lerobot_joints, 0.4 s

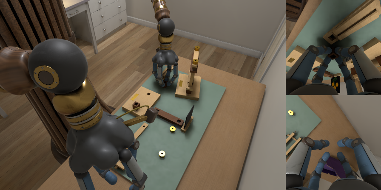R joints 93 42 -102 112 26 -81 119, 605 -460 288, 35 -15 -92, -16 -98 10, 42, tips 0 -31 179, 31 0 179, 0 31 179, -31 0 179. L joints 65 46 -129 88 44 -44 -47, 512 161 39, 14 -28 -95, 13 96 -26, 22, tips 0 20 179, 20 0 178, 0 -22 179, -21 0 179. Torso joints 682. Base. Camera 714 -577 720, -29 64 -72, 92 40 -2
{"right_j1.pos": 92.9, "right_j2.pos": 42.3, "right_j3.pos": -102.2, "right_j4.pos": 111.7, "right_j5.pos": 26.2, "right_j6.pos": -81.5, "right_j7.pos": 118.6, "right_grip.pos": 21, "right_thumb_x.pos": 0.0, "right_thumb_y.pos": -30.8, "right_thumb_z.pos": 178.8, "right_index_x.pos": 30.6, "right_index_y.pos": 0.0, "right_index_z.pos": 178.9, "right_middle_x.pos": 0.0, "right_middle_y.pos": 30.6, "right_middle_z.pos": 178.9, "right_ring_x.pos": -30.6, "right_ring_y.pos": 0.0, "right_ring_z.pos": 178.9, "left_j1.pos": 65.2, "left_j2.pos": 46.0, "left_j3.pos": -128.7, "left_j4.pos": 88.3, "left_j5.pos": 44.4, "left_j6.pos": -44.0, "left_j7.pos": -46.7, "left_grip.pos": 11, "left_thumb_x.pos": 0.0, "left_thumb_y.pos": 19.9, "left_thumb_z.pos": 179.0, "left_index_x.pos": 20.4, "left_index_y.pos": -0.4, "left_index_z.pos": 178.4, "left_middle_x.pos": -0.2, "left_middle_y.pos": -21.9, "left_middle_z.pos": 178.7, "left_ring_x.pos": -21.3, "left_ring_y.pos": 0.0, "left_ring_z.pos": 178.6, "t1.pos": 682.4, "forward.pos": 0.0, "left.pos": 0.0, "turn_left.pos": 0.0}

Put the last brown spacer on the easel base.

{"right_j1.pos": 92.9, "right_j2.pos": 42.3, "right_j3.pos": -102.3, "right_j4.pos": 111.7, "right_j5.pos": 26.2, "right_j6.pos": -81.5, "right_j7.pos": 118.6, "right_grip.pos": 21, "right_thumb_x.pos": 0.0, "right_thumb_y.pos": -30.5, "right_thumb_z.pos": 179.5, "right_index_x.pos": 30.8, "right_index_y.pos": 0.0, "right_index_z.pos": 179.3, "right_middle_x.pos": 0.0, "right_middle_y.pos": 30.8, "right_middle_z.pos": 179.3, "right_ring_x.pos": -30.8, "right_ring_y.pos": 0.0, "right_ring_z.pos": 179.3, "left_j1.pos": 66.2, "left_j2.pos": 47.0, "left_j3.pos": -128.7, "left_j4.pos": 92.7, "left_j5.pos": 42.9, "left_j6.pos": -46.8, "left_j7.pos": -44.2, "left_grip.pos": 4, "left_thumb_x.pos": 0.0, "left_thumb_y.pos": 12.6, "left_thumb_z.pos": 175.6, "left_index_x.pos": 10.9, "left_index_y.pos": -0.2, "left_index_z.pos": 173.8, "left_middle_x.pos": -0.1, "left_middle_y.pos": -11.5, "left_middle_z.pos": 174.0, "left_ring_x.pos": -10.8, "left_ring_y.pos": -0.1, "left_ring_z.pos": 173.9, "t1.pos": 682.4, "forward.pos": 0.1, "left.pos": 0.0, "turn_left.pos": 0.0}
